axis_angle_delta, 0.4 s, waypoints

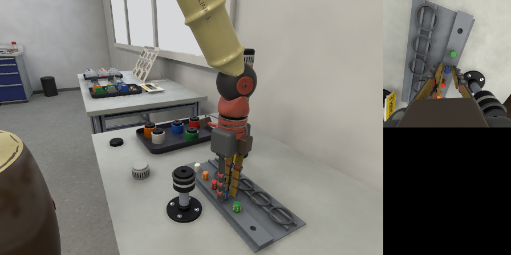R 497 -334 43, -1 1 -100, -100 4 1, 26. Camera 93 -549 405, 71 58 -39, 63 -77 1

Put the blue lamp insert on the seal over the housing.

position: 0.0 0.0 0.0; gripper: 0.0
